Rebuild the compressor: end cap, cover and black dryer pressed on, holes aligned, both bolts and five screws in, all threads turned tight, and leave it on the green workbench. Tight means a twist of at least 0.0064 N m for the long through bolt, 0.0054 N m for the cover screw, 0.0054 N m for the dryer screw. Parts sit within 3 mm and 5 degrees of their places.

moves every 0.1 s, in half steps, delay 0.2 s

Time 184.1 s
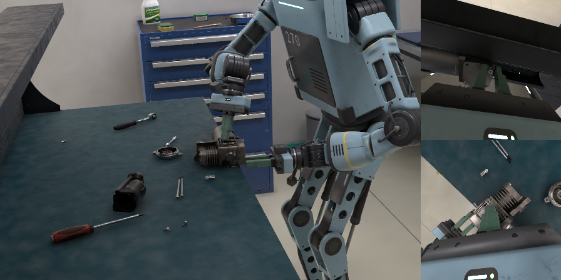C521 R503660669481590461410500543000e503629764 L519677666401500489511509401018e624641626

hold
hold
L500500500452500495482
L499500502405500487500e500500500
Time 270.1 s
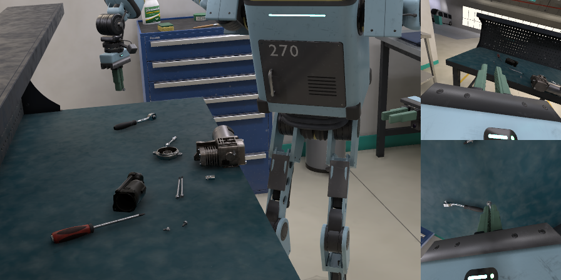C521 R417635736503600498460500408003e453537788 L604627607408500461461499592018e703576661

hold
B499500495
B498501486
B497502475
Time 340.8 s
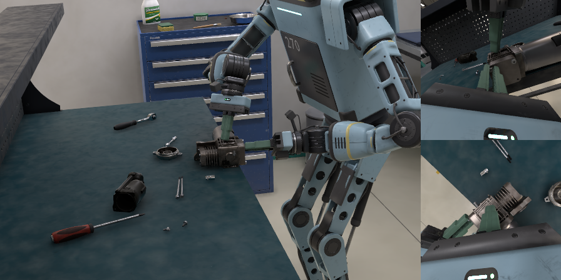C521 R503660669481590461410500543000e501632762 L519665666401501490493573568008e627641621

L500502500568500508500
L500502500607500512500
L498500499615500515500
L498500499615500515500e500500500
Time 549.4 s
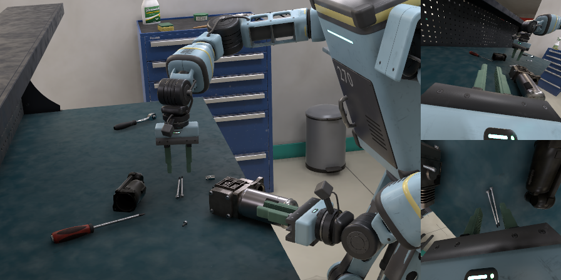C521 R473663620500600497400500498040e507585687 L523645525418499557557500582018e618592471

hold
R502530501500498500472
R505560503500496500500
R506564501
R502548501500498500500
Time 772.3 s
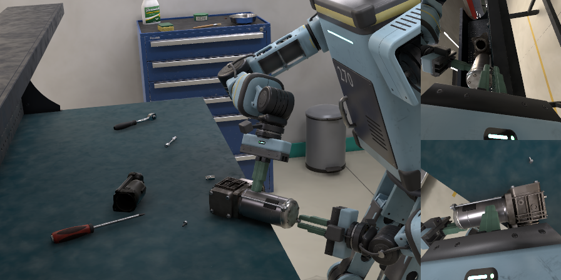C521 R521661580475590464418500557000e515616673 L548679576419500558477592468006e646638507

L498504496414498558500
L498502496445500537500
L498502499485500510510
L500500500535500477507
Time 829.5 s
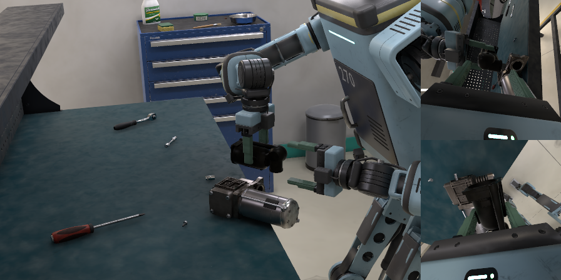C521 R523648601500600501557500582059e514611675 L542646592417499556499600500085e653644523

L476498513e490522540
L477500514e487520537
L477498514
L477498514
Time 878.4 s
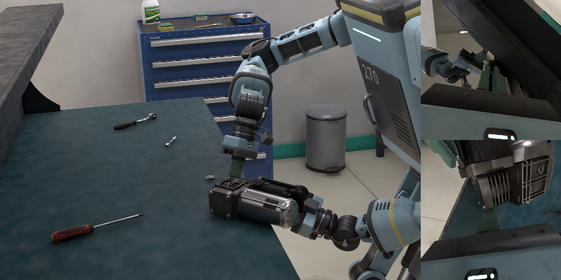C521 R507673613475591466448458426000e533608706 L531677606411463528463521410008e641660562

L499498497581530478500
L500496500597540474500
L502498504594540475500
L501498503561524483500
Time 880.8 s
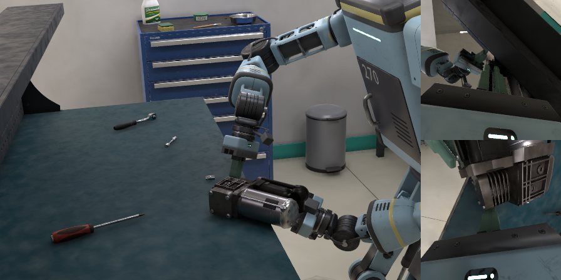C521 R507673613475591466448458426000e533608706 L531677606411463527463521410008e640660561

L501498503581532478500
L498496499597540474500
L502498501594540475500
L502498501560524485500
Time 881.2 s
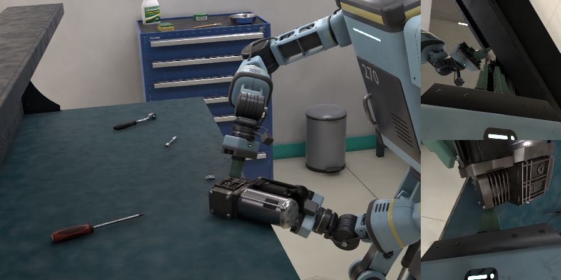C521 R507673613475591466448458426000e533608706 L532677607411463527454564438013e638661556

L502500501516506496486
L498500499462484510500
L499502497419468522500
L498502496403460526500
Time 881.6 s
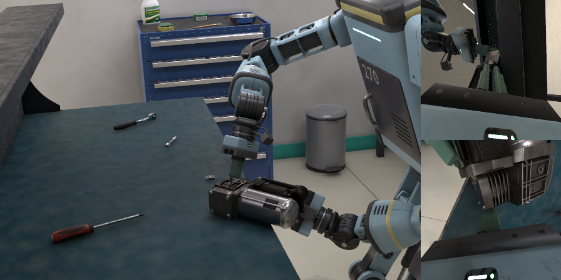C521 R507673613475591466448458426000e533608706 L532677607411463527454578458008e637661554

L498502496406460525500
L499502497441474516500
L499500497481490505500
hold
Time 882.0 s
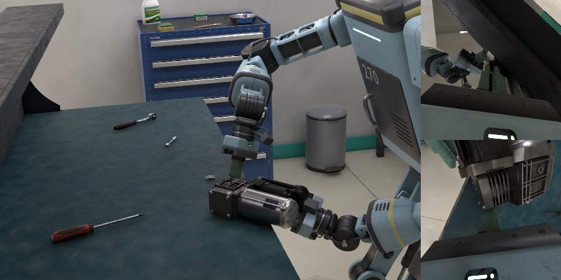C521 R507673613475591466448458426000e533608706 L531677606411463528463521410008e640660561

hold
L500500500541516490510
L501498503583534478505
L501496503597540474500
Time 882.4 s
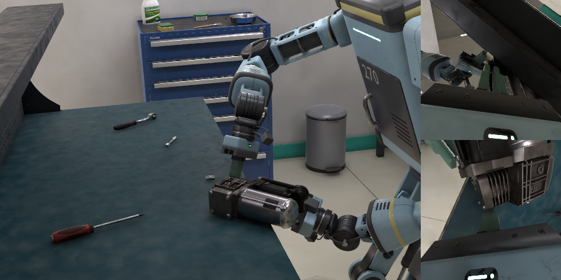C521 R507673613475591466448458426000e533608706 L532677607411463527460533414010e640661560

L502498504592538475500
L502500501559524484500
L500500500515508495486
L500500500462486510500
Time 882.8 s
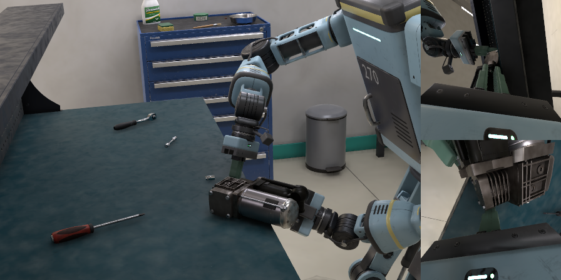C521 R507673613475591466448458426000e533608706 L532677607411463527455579459013e637661555

L498502496419466522500
L498504496402458528500
L498504496406460525500
L499502497440474515500
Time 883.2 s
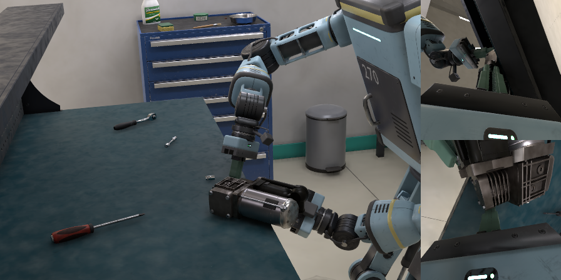C521 R507673613475591466448458426000e533608706 L532677607411463528457545422009e639661559

L501500498484492504510
L500500500537514489505
L499498497581532478500
L501496503600542473500
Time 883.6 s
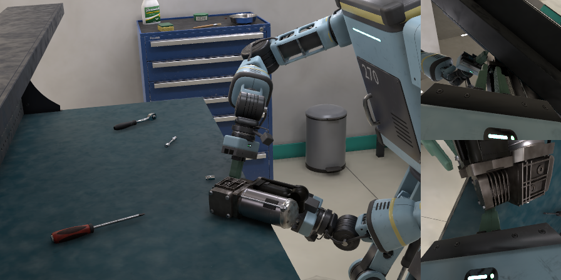C521 R507673613475591466448458426000e533608706 L532677607411463528462525411018e640660561

L502498501594540475500
L502498501559524484500
L502500501515506495486
L498500499463484511500
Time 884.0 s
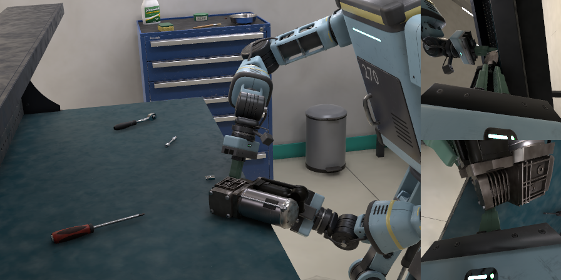C521 R507673613475591466448458426000e533608706 L532677607411463527455581462013e637661554

L498504496421466523500
L498504496403460526500
L498504496404460524500
L499502497440474515500
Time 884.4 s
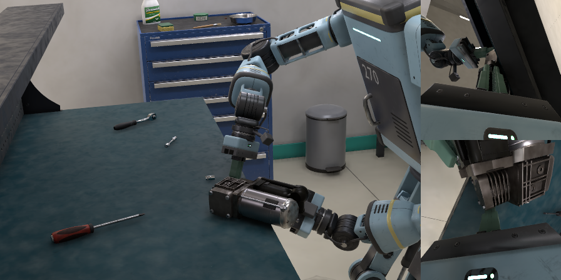C521 R507673613475591466448458426000e533608706 L532677607411463528457545422009e639661558

L501500498484492504510
L502500501537514489505
L502498501579532477500
L500496500597540474500
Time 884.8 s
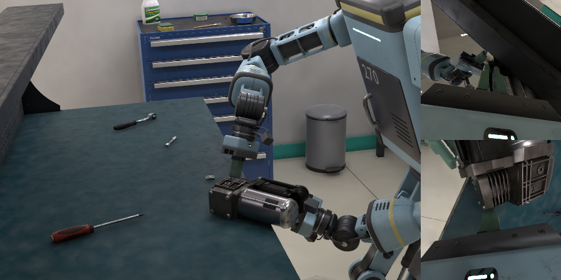C521 R507673613475591466448458426000e533608706 L532677607411463528462525411013e640660561

L501498503594538475500
L501498503561524483500
L500498500516506496486
L499500497463484511500
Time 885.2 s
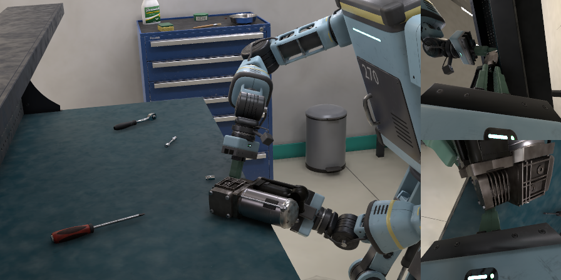C521 R507673613475591466448458426000e533608706 L532677607411463527455581462013e637661554

L499502497419468522500
L498504496400460527500
L498504496406460525500
L499502497441474516500
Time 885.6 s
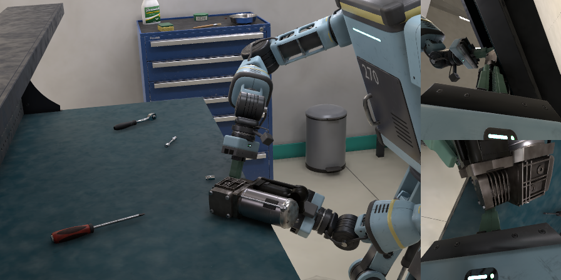C521 R507673613475591466448458426000e533608706 L532677607411463528455553428009e638661557

L501500498484492504510
L502500501537514489505
L498498496581532478500
L499496502598540472500
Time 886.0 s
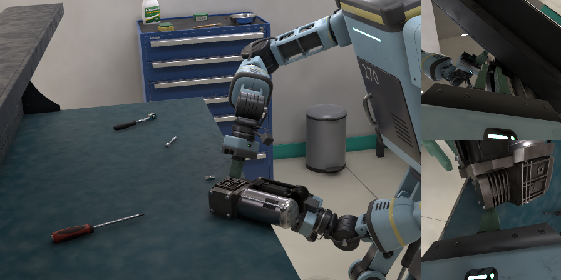C521 R507673613475591466448458426000e533608706 L532678607411463528462524411018e640660561

L503498502593538474500
L503498502560524485500
L500500500516508496486
L498502499462486510500
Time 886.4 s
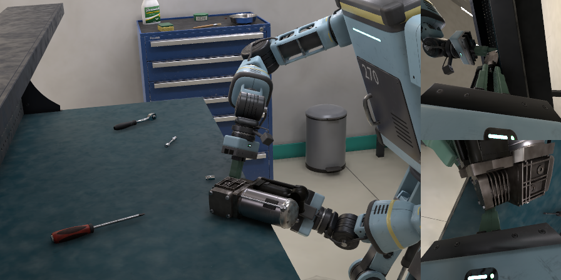C521 R507673613475591466448458426000e533608706 L532677607411463527455581462013e637661554

L498502496419466522500
L498504496402458528500
L498502496406460525500
L499502497442476515500
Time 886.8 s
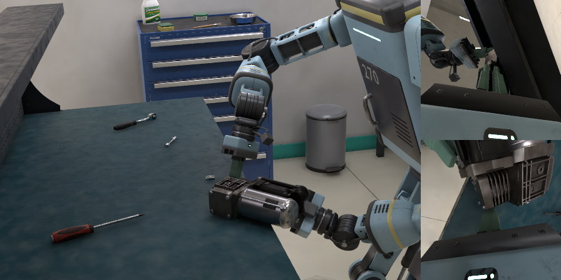C521 R507673613475591466448458426000e533608706 L532677607411463528457545422009e639661558

L501500498481490505500
hold
L500500500
L500500500507502497510
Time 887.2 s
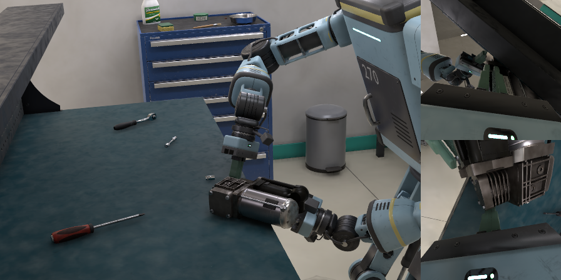C521 R507673613475591466448458426000e533608706 L531677606411463527464520409008e640660561

L502500501542518488505
L502498501580532480500
L499496502594540475500
L501498503592538475500
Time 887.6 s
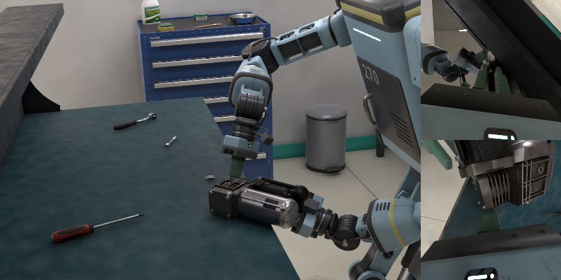C521 R507673613475591466448458426000e533608706 L532677607411463527458541419013e640661560

L502498501559524484500
L500500500515506495486
L498500499463484511500
L498502496421468523500
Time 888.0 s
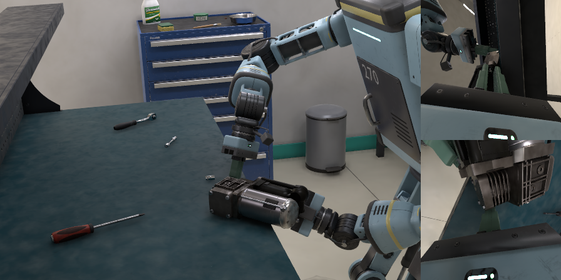C521 R507673613475591466448458426000e533608706 L532677607411463527455581462009e637661554

L498504496402460528500
L498502496406460525500
L499502497440474515500
L501500498484492504510
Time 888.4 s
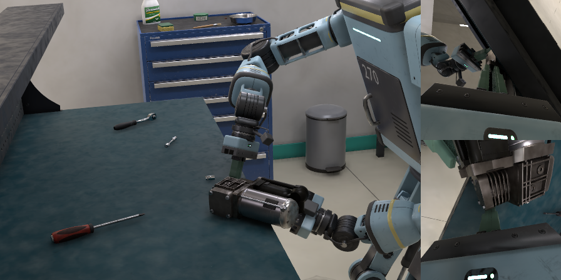C521 R507673613475591466448458426000e533608706 L531677607412463528460529413008e640661560

L502500501537514489505
L502498501579532477500
L500496500598540472500
R501500498 L501498503594538475500
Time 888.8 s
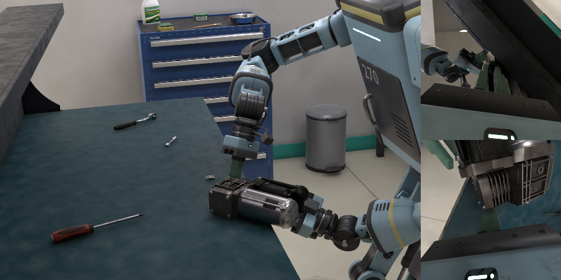C521 R507673613475591466448458426000e533608706 L532677607411463528456548424013e639661558

L501498503560524485500
L500500500516508496486
L499500497462484510500
L498502496419466522500
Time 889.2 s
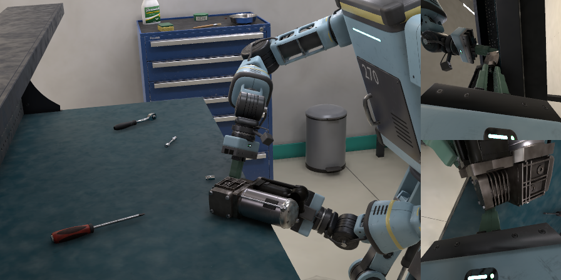C521 R507673613475591466448458426000e533608706 L532677607411463527455581463009e637661554

L498502496402460528500
L498502496406460525500
L499502497441474516500
L501500498484492504510
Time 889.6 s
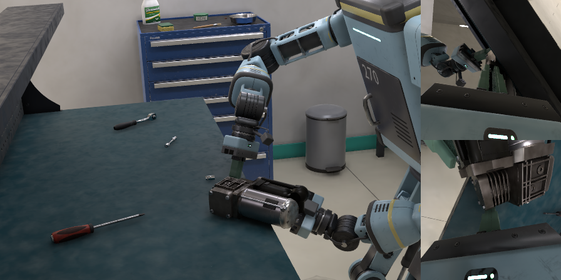C521 R507673613475591466448458426000e533608706 L531677607411463528460529413008e640661560

L502500501537514489505
L500498500581532478500
L500496500598540472500
L502498501593538474500
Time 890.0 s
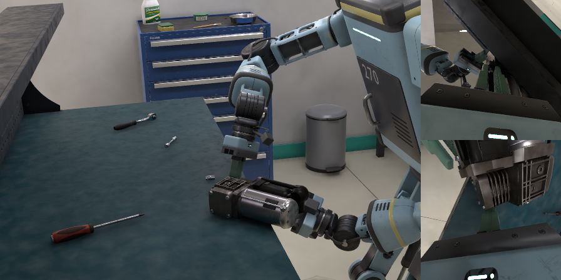C521 R507673613475591466448458426000e533608706 L532677607411463528456549424013e639661558

L501498503560524485500
L500500500516508496486
L500502500462486510500
L499504497419466522500
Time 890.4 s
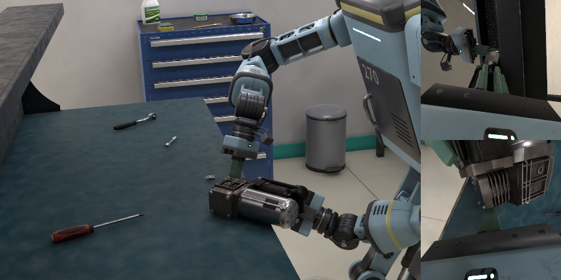C521 R507673613475591466448458426000e533608706 L532677607411463527455581463009e637661554

L499504497403458526500
L499504497406460525500
L499502497440476515500
L501502498484492504510
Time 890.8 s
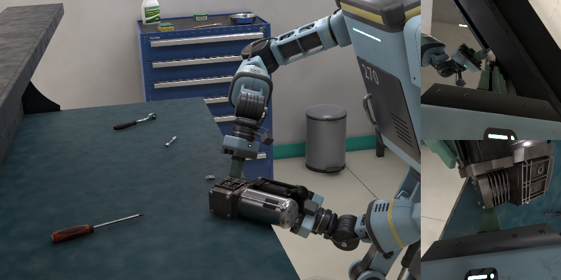C521 R507673613475591466448458426000e533608706 L531677607411463528461529413008e640661560

L502500501537514489505
L499498497581532478500
L499494502600540473500e479504457
L502498501594538475500
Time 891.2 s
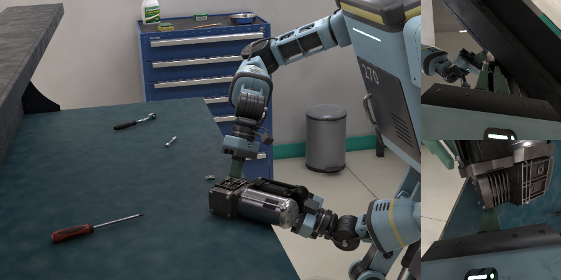C521 R507673613475591466448458426000e533608706 L532677607411463528458540418013e640661560

L502498501559526484500
L502500501515508495486
L500502500462484510500
L499504497421466523500
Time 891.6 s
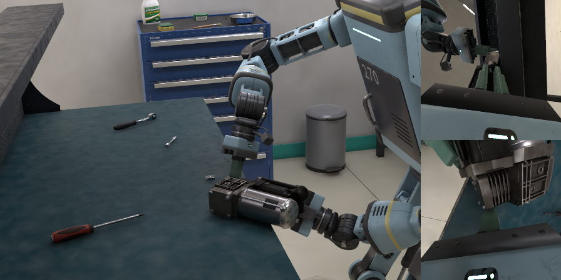C521 R507673613475591466448458426000e533608706 L532677607411463528455581462009e636661553

L499504497402460528500
L500504496406460525500
L499502497442474515500
hold
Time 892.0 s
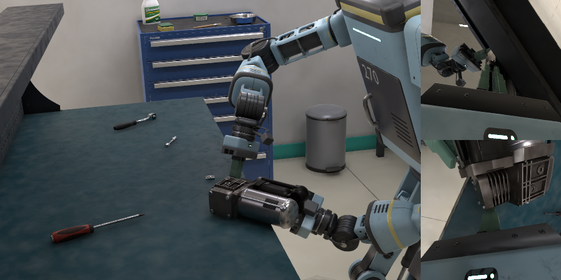C521 R507673613475591466448458426000e533608706 L531677606412463528460529413008e639661559

L500500500497498501500
hold
L500500500505504499510
L502500501539518489505
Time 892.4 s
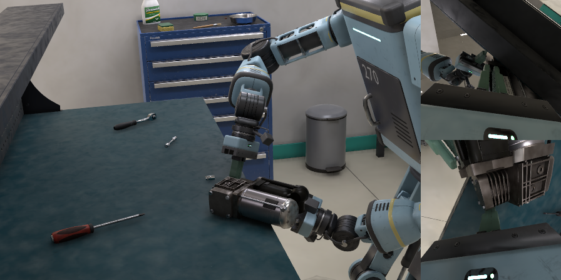C521 R507673613475591466448458426000e533608706 L531677606411463527464521409008e640661560

L501498503577532476500
L501496503595540473500
L502498501592538475500
L502498501558524485500
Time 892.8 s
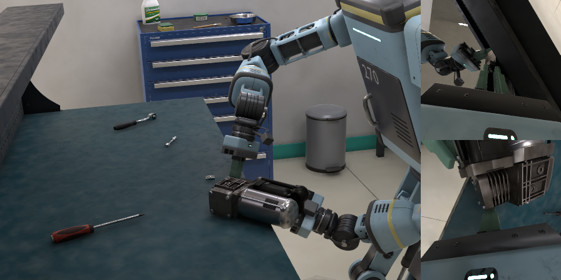C521 R507673613475591466448458426000e533608706 L532677607411464528455558432013e639661557

L500498500515506495486
L498502499462484510500
L499504497421466523500
L498504496402460528500
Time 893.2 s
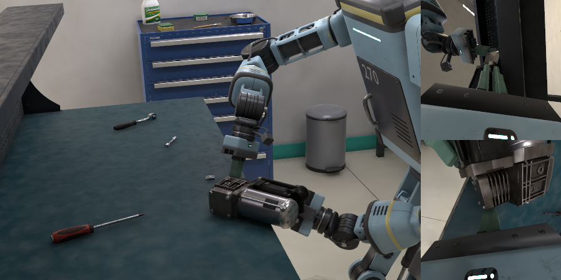C521 R507673613475591466448458426000e533608706 L532677607411463528454574450008e637661554

L499504497406462525500
L499502497440474515500
L501500498485492502510
L502500501537514489505
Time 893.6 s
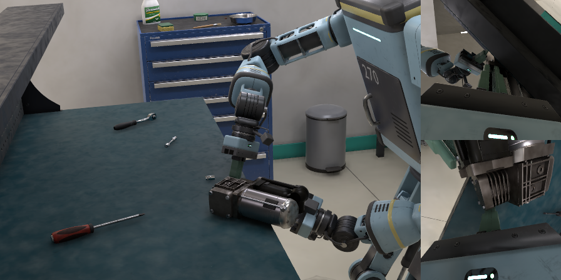C521 R507673613475591466448458426000e533608706 L531677606411463528463520409008e640661560

L499500497581532478500
L499496502598540472500
L501496503593538474500
L503498502560524485500
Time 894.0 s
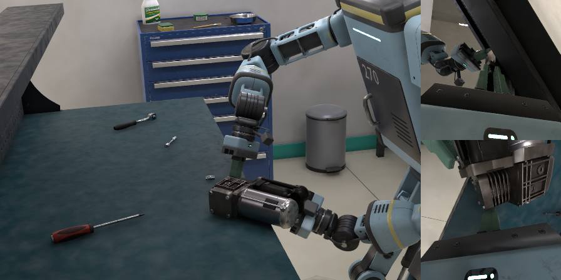C521 R507673613475591466448458426000e533608706 L532677607411464528454564438013e638661555

L502500501516506496486
L498502499462486510500
L498502496419468522500
L498502496402460528500
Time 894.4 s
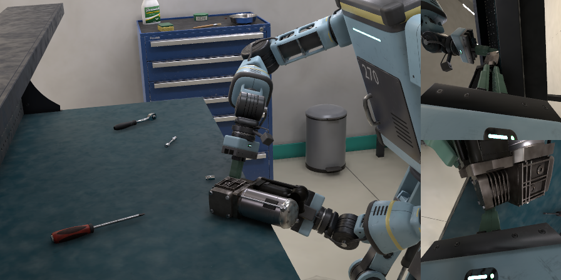C521 R507673613475591466448458426000e533608706 L532677607411463528454578457008e636661553

L498502496407460526500
L499502497441474516500
L500500500484492504510
L502500501537514489505
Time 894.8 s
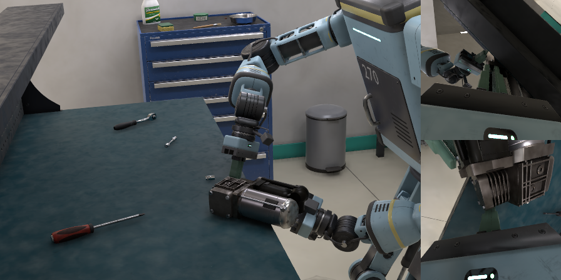C521 R507673613475591466448458426000e533608706 L531677606411463528463521410008e640661560

L499496497581530478500
L501496503598540472500
L501498503593540474500
L502498501559526484500
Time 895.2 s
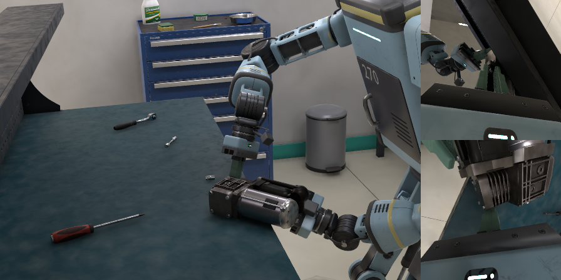C521 R507673613475591466448458426000e533608706 L532677607411463528454564438013e638661555

L501500498516506496486
L500502500463484511500
L499504497419466522500
L499504497402460528500
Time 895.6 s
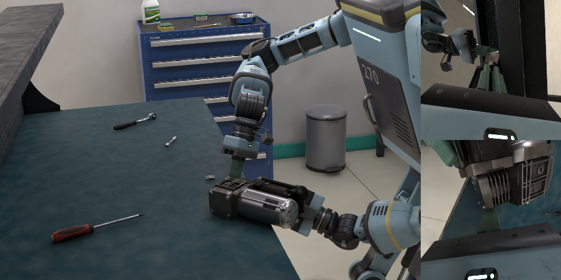C521 R507673613475591466448458426000e533608706 L532677607411463528454574451008e637661554

L499502497406462525500
L499502497441474516500
L501500498484492504510
L502500501537514489505
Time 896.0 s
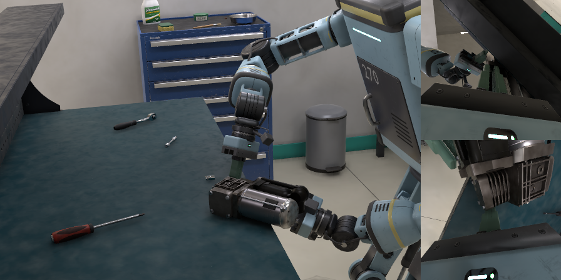C521 R507673613475591466448458426000e533608706 L531677606411463528463520409008e640661560

L501498498581532478500
L499496502598540472500
L502498501593538474500
L502498501559524484500
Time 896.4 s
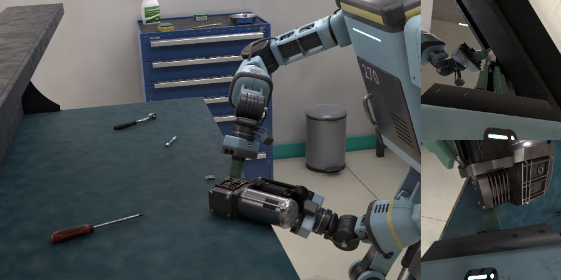C521 R507673613475591466448458426000e533608706 L532677607411463528454564438013e638661555

L500500500516508496486
L500500500463486511500
L498504499419466522500
L498504496402458528500
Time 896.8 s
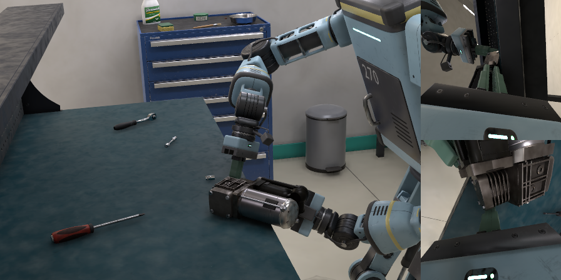C521 R507673613475591466448458426000e533608706 L532677607411463528454574451008e637661554

L498502496407462526500
L499502497442476515500
L501502498481490505500
hold
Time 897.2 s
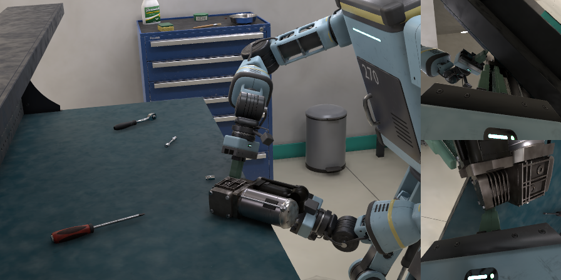C521 R507673613475591466448458426000e533608706 L531677606411463528462521410008e640661560

hold
L501498503540516487510
L501496503583534475505
L502496504598540472500
